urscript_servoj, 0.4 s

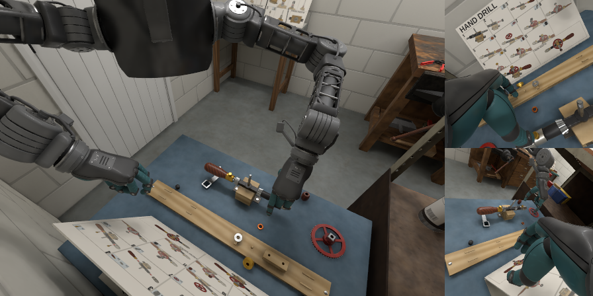R joints 122 46 -134 109 -45 35 132, 486 -125 193, 0 0 -100, 18 98 0, 42, tips 15 18 124, 23 76 125, 6 76 125, -10 40 66. L joints 63 62 -72 102 83 -50 -6, 555 239 115, -4 -4 -100, -74 67 1, 49, tips 16 -4 124, 15 -93 125, 6 -43 74, -10 -40 66. Torso joints 420. Base. Camera 785 28 614, -66 16 -73, 23 97 1
servoj([2.1369, 0.7953, -2.3365, 1.9061, -0.7808, 0.6181, 2.3076]) # right
rq_move(142) # right
set_thumb([0.015, 0.018, 0.124]) # right
set_index([0.023, 0.076, 0.125]) # right
set_middle([0.006, 0.076, 0.125]) # right
set_ring([-0.010, 0.040, 0.066]) # right
servoj([1.0917, 1.0819, -1.2571, 1.7779, 1.4439, -0.8699, -0.0961]) # left
rq_move(124) # left
set_thumb([0.016, -0.004, 0.124]) # left
set_index([0.015, -0.093, 0.125]) # left
set_middle([0.006, -0.043, 0.074]) # left
set_ring([-0.010, -0.040, 0.066]) # left
set_torso([0.420])
set_base([0.000, 0.000, 0.0000])

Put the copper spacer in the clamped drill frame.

set_index([0.023, 0.075, 0.125]) # right
set_ring([-0.010, 0.041, 0.065]) # right
servoj([1.1149, 1.0314, -1.2588, 1.7943, 1.2491, -0.8943, 0.2563]) # left
rq_move(190) # left
set_thumb([0.017, -0.022, 0.106]) # left
set_index([0.016, -0.073, 0.107]) # left
set_middle([0.007, -0.043, 0.073]) # left
